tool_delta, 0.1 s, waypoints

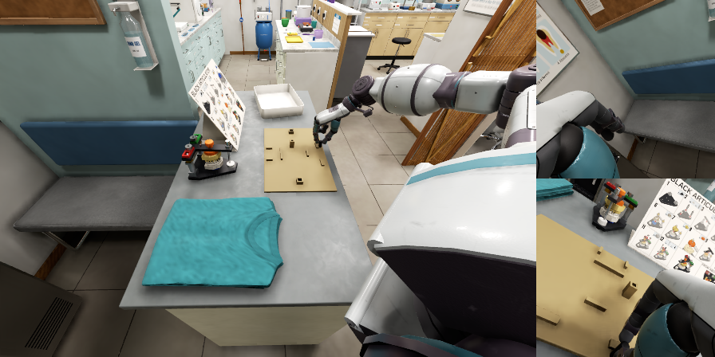R 239 528 761, -5 100 1, -99 -5 13, 0, tips 22 44 153, 24 74 155, 9 54 86. L -564 108 209, 0 100 0, 73 1 -68, 119, tips 22 14 152, 30 -130 154, 6 -130 154. Base. Head -47 45. Camera 574, 0 71 70, 100 0 0

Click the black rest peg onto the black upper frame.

R500500500500500500501t501505499i501493498m500501498 L500500500499500500500 B500500499 E502498
